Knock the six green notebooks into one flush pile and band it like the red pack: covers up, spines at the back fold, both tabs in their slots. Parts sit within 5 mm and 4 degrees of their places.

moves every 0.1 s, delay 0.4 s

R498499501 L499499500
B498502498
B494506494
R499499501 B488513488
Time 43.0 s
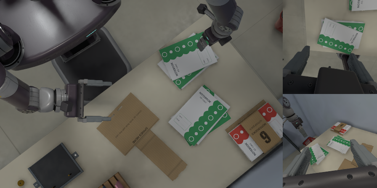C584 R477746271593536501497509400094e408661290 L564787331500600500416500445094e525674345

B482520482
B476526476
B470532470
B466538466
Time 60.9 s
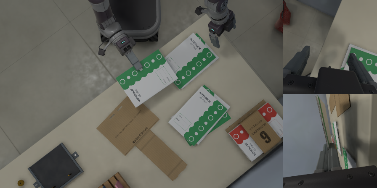C584 R496821304559514421491599511002e452749374 L585825344535589472437500423094e547717397

R474507447506495504500
R478508457504496503500
R484508469502498502500
R492504484
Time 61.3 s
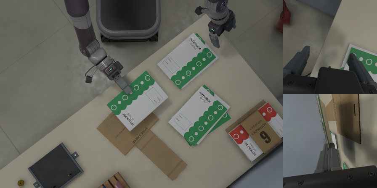C584 R486821280566527430481596519002e440755365 L585825344535589471437500423094e547717397

R498501496500500500500
R501499501
hold
hold
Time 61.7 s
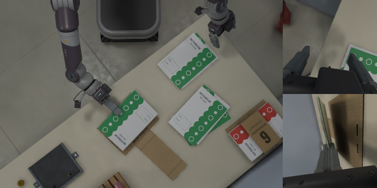C584 R478824263568534435475594523002e435767359 L585825344535589472437500423094e547717397

hold
hold
R501498502
R502498502
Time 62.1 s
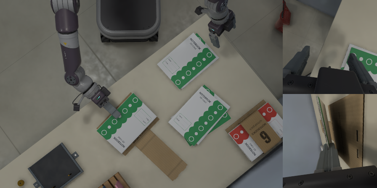C584 R478824263568534435475594523002e435767359 L585825344535589472437500423094e547717397

hold
hold
hold
R501504498 L489501493500503500500
R502508496 L478502484500506500500
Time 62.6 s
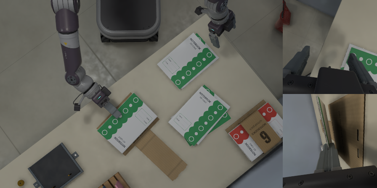C584 R479824263568534436475594523002e436767359 L585825344535589472437500423094e547717397

R502508496 L467504475499509500500
R501504499 L462505470499511501500
R500501501 L462507471499510501500
R500500502500499500528 L467509475499508500500
L474513480499505500500
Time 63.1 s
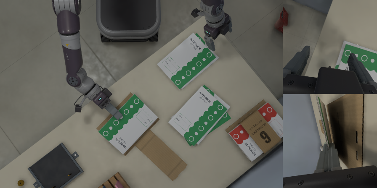C584 R479827262568534436475594524002e436771358 L577826338532589469431500428094e544718394

R499501501500500500500 L480515485
R499505501502500502500 L486513490
R499510502504500505500 L490511494
R499512503505500506500 L495511497
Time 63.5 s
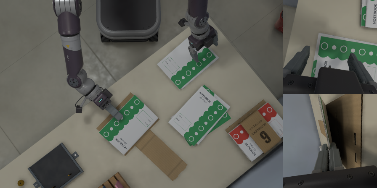C584 R480828261569534436475594523030e436772358 L563830327529589465423500436094e538722387

R499512503505500506500 L498511499
R499507502 L499507501
R500502501501500501500
hold
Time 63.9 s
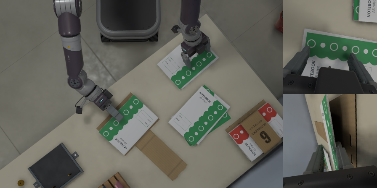C584 R479832262567541438470591528030e437773358 L559836324528589465423499436094e536727382

hold
R500498501 L493504502
R499496501501500501500 L484504502
R497496503503500503500 L471504502
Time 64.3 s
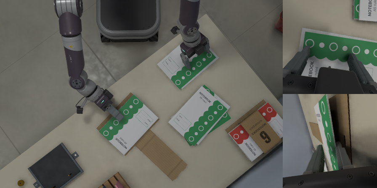C584 R479834262566545439467589530029e437774358 L559837323528589464423499436094e536728382

R494497506504500505500 L462504502
R491498508506500507500 L457504502
R490500510507500508500 L456504502
R487500513507500507500 L457503502
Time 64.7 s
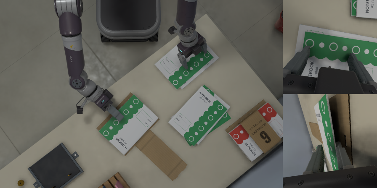C584 R479833262565546440466589531030e437774358 L555837323528589464423499436094e534728382

R485500516506500505513 L459503502
R485496521503499502500 L467503502
R486492525500497499500 L477503502
R486489528499496497500 L488503502
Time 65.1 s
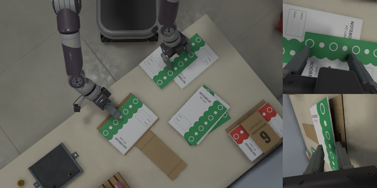C584 R475833266559559445457581540030e437766359 L535837323528589464423499436094e522728382

R487489529499496497500 L496502501
R487489530498496496500 L500497501
R488489531498495495500 L499490503501502499460
R489489532498493494500 L494478510501506490460
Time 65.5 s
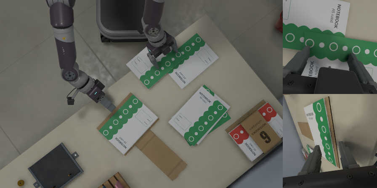C584 R468831275561559447456580540043e433755362 L525837324528589464423499436094e516728382

R492489534498492493500 L487471518502510481465
R495489535497491492500 L479479521503514474500
R497489535496490491500 L474492520504516471500
R500490535496489490500 L472501519504517469500
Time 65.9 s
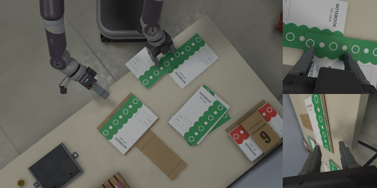C584 R463827288568554450458584535043e427747367 L524833325531588464421503439054e514726385

R503491536496488488500 L472503519504517468500
R504490537495488488500 L475504517504517468500
R505490537495488488500 L479504514503517469500
R505490537495487488500 L486506509503516469500
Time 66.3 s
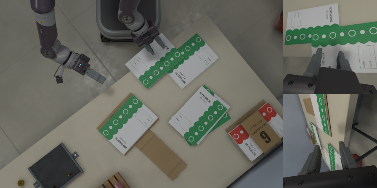C584 R461823302580543457465590525043e422744370 L513828333555572459418539458038e498728389

R504490537495487488500 L492508506504516469500
R504490537495487488500 L495510503504517469500
R505490535495488488500 L496510501504517470500
R510493531495488488500 L498511501504517470500
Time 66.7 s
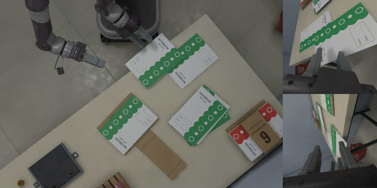C584 R463819317591527470477596514043e417745371 L504831339571545446437574479038e481741390

R517496524495488488500 L498510500503516471500
R520500514496490491500 L497509500502514476500
R518502506498494494500 L498507501502510482500
R511501502499497497500 L499503502501505490500
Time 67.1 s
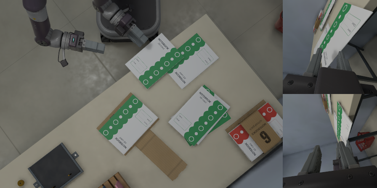C584 R465816331598510485491599504043e415749370 L502835340570516431473596495038e471759390

L500500501
hold
hold
hold
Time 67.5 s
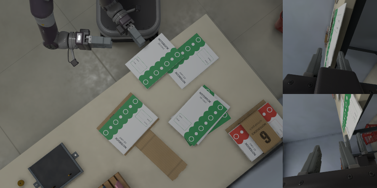C584 R472817335600500495500600500043e419755367 L501838340562500421500600500038e469771390

hold
L502499501
L503499501
L503500501
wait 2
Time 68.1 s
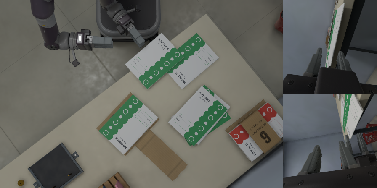C584 R472817335600500495500600500043e419755367 L501838340561500421500600500038e469771389

L503499491500497500500
L505499483500494500500
R501500500 L509499481500495500500
L511500486
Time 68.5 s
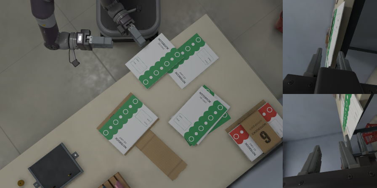C584 R472817335600500495500600500043e419755367 L502838340561500421500600500038e469771389

L508500493
L504499499
hold
R501499501
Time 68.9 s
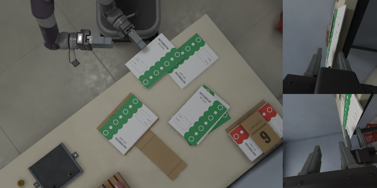C584 R471817335600500495500600500043e419755367 L504838333566500425500600500038e473771384

hold
hold
L501499501500500500462
hold
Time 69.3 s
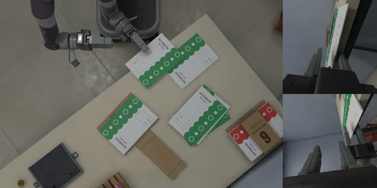C584 R472817335600500495500600500043e419755367 L505838332566500425500600500038e474771383

hold
hold
hold
hold
L500491501
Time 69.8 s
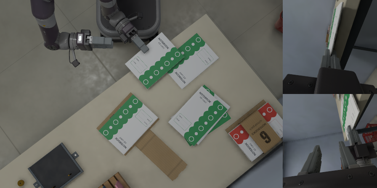C584 R472817335600500495500600500043e419755367 L505838332566500425500600500003e474771383

L501482498500501500500
L503472484500508500500
L506466469500516500500
L506467462500523501500
L505471462500527501500
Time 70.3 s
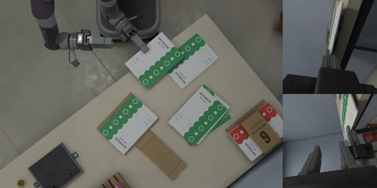C584 R472817335600500495500600500043e419755367 L505835331565500424500600500003e474768384

L502477466499528500500
L499482471499528500500
L497487478500528501500
L496492486500529501500
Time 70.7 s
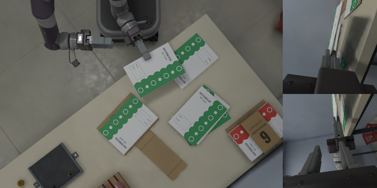C584 R472817335600500495500600500043e419755367 L507822316540501408500600501003e488754378

L495497492500529501500
L496498496499529501500
L498499500499529500500
L501499505500528500500
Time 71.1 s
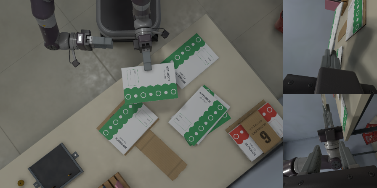C584 R472817335600500495500600500043e419755367 L506816306501500400500600500003e508748372

L504499510500528501500
L507498514500529501500
L514498519499529501500
R502499501 L521499525499529500500
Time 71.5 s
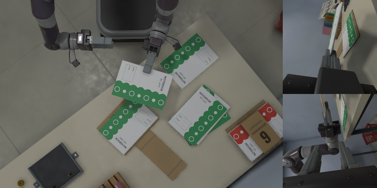C584 R472817335600500495500600500043e419755367 L505816306461500408500600500003e528749369

R511499498500497500500 L529499531499528500500
R522499495500493500500 L536499536500528500500
R532499492500490500500 L542499540500526501500
R539499490500488500500 L543500541500524501500
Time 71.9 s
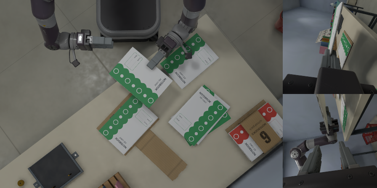C584 R472817335600500495500600500043e419755367 L510816313427500432500600500003e548750371

R542500489500487500500 L536500535500519500500
R540500489500488500500 L526499526500514500500
R532499491499491500500 L514499515
R523499494499493500500 L504499506499503501500
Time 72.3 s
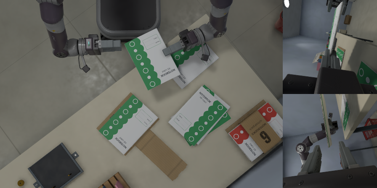C584 R485816331600500509500600500043e428759363 L527816329407500463500600500003e566755376

R512499497
hold
hold
hold
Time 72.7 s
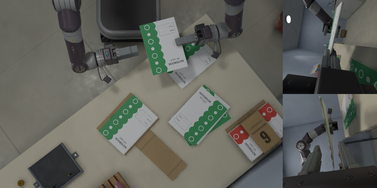C584 R499816327597500524500600500043e438767360 L535816336403500475500600500003e571757378

hold
hold
R497499501 L497499501
hold
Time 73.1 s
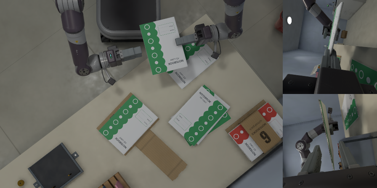C584 R500817327597500524500600499043e439767360 L534816336403500475500600500003e571757378

hold
L499498501
hold
hold
R504499502
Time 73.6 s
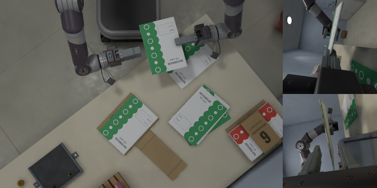C584 R500817327597500524500600499043e439767360 L534816336403500475500600500003e571757378

R511499504
R516499505
R518499506
R516499506
R513499504
R507499503
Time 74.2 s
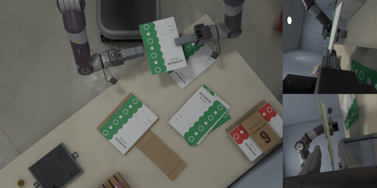C584 R504816328597500524500600499043e441767361 L534816336403500475500600500003e571757378

R502499502
hold
hold
R499499501500500500460
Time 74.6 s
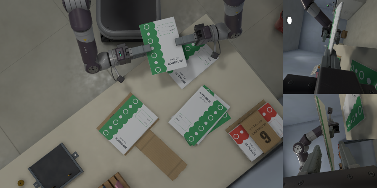C584 R510817329597500524500600500043e445766361 L534816336403500475500600500003e571757378

R499499501500500500460
R499499501500500500472
hold
hold
hold
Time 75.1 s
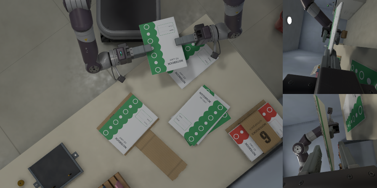C584 R510817329597500524500600500013e445766361 L534816336403500475500600500003e571757378

hold
hold
L499498501500500501539
hold
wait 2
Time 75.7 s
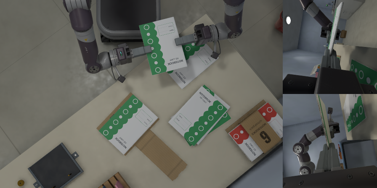C584 R510816329597500524500600500002e445766361 L534816336403501475501600500003e571757378

L502499502
L510499504
R497499496500502500500 L518499506
R492500484501507502500 L525499508
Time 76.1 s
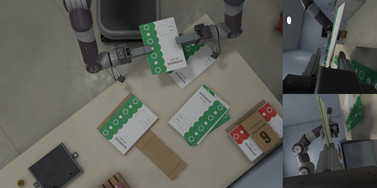C584 R510817329597500524500600500002e445766361 L534816336403500475500600500042e571757378

R486501469501514505500 L527496502499496500540
R478501452502522508500 L526488485496487501540
R473502441502527510500 L526479468494477501540
R470502436502529510500 L529474459492471501500
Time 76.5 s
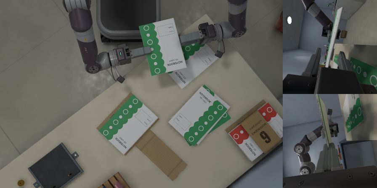C584 R509817326598501520499600500002e444766361 L541816338403500475500600500042e575758381

R468502435502530510500 L533472456491468501500
R468502436503530511500 L534472456491467502500
R468504437503529511500 L535471456491467502500
R467507437502528510500 L536471457491466502500
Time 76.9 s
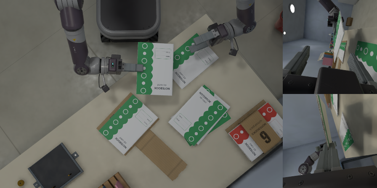C584 R499818303598514486487599506002e438763361 L553809327414495449500600492094e578755385

R468508443501524508500 L538472462492466502500
R474508455501518506500 L541476470494466504500
R483506471500512504500 L543480481497466506500
R491503487500507502500 L546486494499466508500
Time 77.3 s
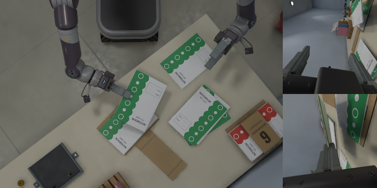C584 R486820276582528450477596518002e435762361 L568797308445484418503598479094e575750385

L549490503501466510500
R499498501 L551494510502467511500
L550496514503468512500
L550497517503468513500
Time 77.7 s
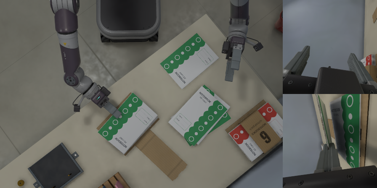C584 R478823262569534436475594523002e435767359 L586789299490477403507597476094e570745384

L547500519503468514500
L540504523504469516500
L531509527504470518500
L520516532503472521500
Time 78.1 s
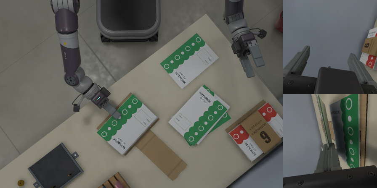C584 R478823262569534436475594524002e435767359 L608787304537482409500598481094e566739386

L511522536502474523500
L503526538502476525500
L498529539502478526500
L494530540501478526500
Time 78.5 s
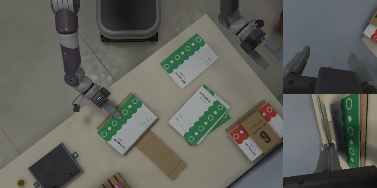C584 R478823262569534436475594524002e435767359 L622791314573500432482597481094e560734386

L490530538500479527500
L483528533498480528500
L475525527495481528500
L467522520493483528500
